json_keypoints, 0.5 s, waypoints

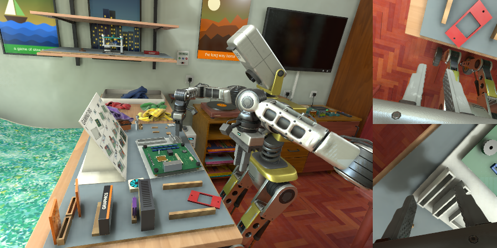R 366 -255 78, 0 0 -100, 44 90 0, 56. L 288 299 207, 0 0 -100, 6 -100 0, 26. Base. Camera 614 821 558, -24 -90 -36, -97 23 8
{"right": {"points": [366.0, -254.9, 198.3, 349.5, -289.0, 78.3, 382.4, -220.9, 78.2]}, "left": {"points": [287.8, 298.5, 326.9, 289.4, 276.1, 206.8, 286.7, 321.8, 206.9]}, "base": [0.0, 0.0, 0.000]}

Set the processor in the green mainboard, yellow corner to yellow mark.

{"right": {"points": [366.9, -399.2, 197.2, 333.4, -417.7, 77.4, 399.3, -380.4, 77.1]}, "left": {"points": [287.9, 298.6, 326.5, 289.5, 276.5, 206.4, 286.9, 321.8, 206.6]}, "base": [-0.1, 0.0, 0.000]}
